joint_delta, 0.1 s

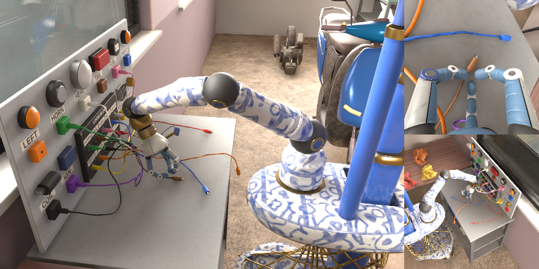R joints -26 53 -44 80 38 94 -121, 489 50 24, -48 20 -85, -6 96 26, 15, tips 0 -16 133, 14 7 133, -14 8 133. Torso joints 421. Base. Camera 264 972 742, 11 -85 -51, -99 -13 1

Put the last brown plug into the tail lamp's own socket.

R489514511496474488457500t500501500i500500500m500499499 B500500500
